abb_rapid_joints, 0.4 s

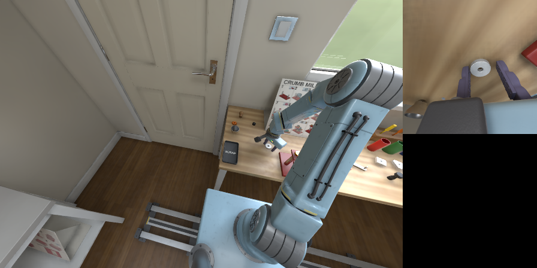R joints 17 39 12 119 -26 28 47, 500 -65 13, 0 -1 -100, -70 -72 0, 44. Torso joints 462. Base. Camera 12 201 660, 58 14 -80, 23 -97 0
MoveAbsJ [17.4,38.9,11.9,118.6,-26.3,27.9,46.7], vmax, fine, tool0;
g_MoveTo 44.1;
Set_torso [461.7];
Set_base [0.0,0.0,0.0];

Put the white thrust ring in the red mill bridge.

MoveAbsJ [17.5,39.2,11.8,118.6,-26.3,27.4,46.7], vmax, fine, tool0;
g_MoveTo 4.1;
